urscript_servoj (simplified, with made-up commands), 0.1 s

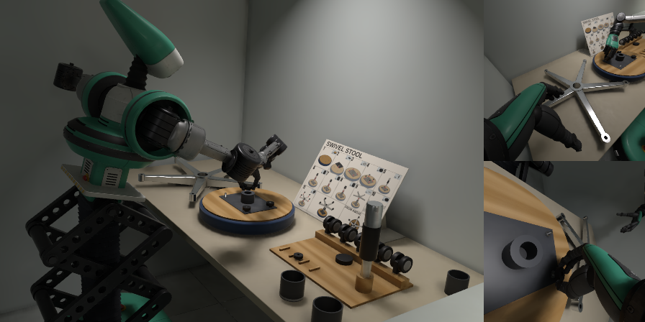R joints 76 9 -63 55 94 -81 -107, 573 48 90, 21 22 -95, -72 69 0, 19, tips 15 28 124, 25 64 126, 6 60 124, -10 43 56, -22 42 51. L joints 79 110 -79 88 147 -68 -45, 370 524 230, -15 -46 -88, -96 29 0, 96, tips 15 12 123, 21 -106 124, 4 -106 125, -12 -107 122, -28 -104 102. Torso joints 143. Base. Camera -478 -1505 761, 52 80 -29, 84 -53 5
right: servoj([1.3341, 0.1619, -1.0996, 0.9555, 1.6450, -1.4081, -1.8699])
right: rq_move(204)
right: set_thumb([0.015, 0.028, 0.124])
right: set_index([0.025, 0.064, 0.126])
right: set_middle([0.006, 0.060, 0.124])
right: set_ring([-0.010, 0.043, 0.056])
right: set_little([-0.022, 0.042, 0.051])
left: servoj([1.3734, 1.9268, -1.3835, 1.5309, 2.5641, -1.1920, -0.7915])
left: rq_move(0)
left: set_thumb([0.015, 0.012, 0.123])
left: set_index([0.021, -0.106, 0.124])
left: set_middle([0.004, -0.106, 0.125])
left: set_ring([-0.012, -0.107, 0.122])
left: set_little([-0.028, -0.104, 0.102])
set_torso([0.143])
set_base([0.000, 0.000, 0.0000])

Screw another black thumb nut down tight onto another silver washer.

right: servoj([1.3277, 0.1680, -1.1007, 0.9686, 1.6427, -1.4054, -1.8654])
right: rq_move(243)
right: set_thumb([0.018, 0.045, 0.119])
right: set_index([0.022, 0.050, 0.121])
right: set_middle([0.006, 0.058, 0.123])
right: set_ring([-0.011, 0.044, 0.055])
right: set_little([-0.021, 0.041, 0.052])
left: servoj([1.3735, 1.9259, -1.3829, 1.5294, 2.5640, -1.1928, -0.7913])
set_base([0.000, 0.000, 0.0004])
